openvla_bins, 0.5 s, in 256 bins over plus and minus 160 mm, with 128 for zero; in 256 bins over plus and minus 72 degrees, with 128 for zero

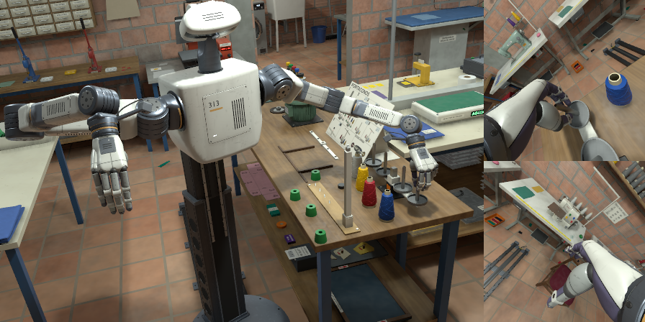R -270 77 1045, 9 89 44, 27 40 -88, 96, tips 15 -12 123, 21 106 124, 4 106 125, -13 107 122, -28 104 102. L 637 90 1637, 9 89 45, -19 -42 88, 15, tips 16 -32 124, 24 -62 125, 6 -62 125, -10 -41 61, -22 -40 57. Base. Camera 976, -10 -89 -44

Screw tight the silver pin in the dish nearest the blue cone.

128 128 128 128 128 128 255 128 128 128 128 128 128 128 128 128 128 128 128 128 128 128 127 128 128 119 52 91 42 128 128 128 128 128 128 128 127 128 128 128 130 129 128 129 128 128 128
